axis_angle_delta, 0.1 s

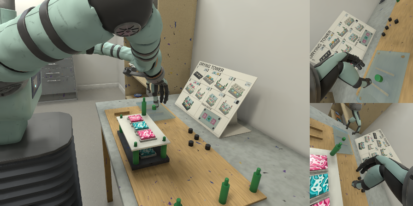R 498 -108 191, 5 -3 -100, 79 61 2, 31, tips 12 17 105, 20 61 106, 5 61 106. L 593 183 132, 0 0 -100, -89 46 0, 37, tips 13 -15 104, 20 -64 105, 5 -64 105. Base. Camera 228 -714 450, 35 86 -37, 93 -37 3

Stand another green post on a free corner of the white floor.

right position: 0.9 -5.1 -0.8; rotation: 0.09 0.20 -0.97 2.6; gripper: 3.2; thumb: 0.0 -0.1 0.0; index: 0.0 0.0 0.0; middle: 0.0 0.0 0.0
left position: 0.0 0.0 0.0; gripper: 3.6; thumb: 0.0 0.0 0.0; index: 0.0 0.0 0.0; middle: 0.0 0.0 0.0
base: 0.0 0.0 0.0
